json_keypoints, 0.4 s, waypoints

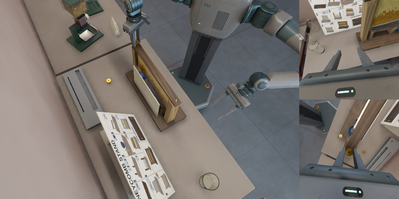R 420 -357 341, 0 -1 -100, 96 -27 0, 31. L 599 194 238, 54 -44 -72, -67 -74 -4, 66. Base. Camera 1086 12 1178, -39 -16 -91, -40 91 1
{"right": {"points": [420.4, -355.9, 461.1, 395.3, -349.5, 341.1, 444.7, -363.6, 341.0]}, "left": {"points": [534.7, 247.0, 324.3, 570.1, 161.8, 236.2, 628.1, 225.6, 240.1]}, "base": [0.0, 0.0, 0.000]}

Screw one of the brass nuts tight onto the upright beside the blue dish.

{"right": {"points": [421.0, -356.0, 462.2, 415.0, -334.9, 342.2, 425.3, -377.2, 342.2]}, "left": {"points": [534.7, 247.0, 324.4, 570.1, 161.8, 236.3, 628.1, 225.7, 240.2]}}
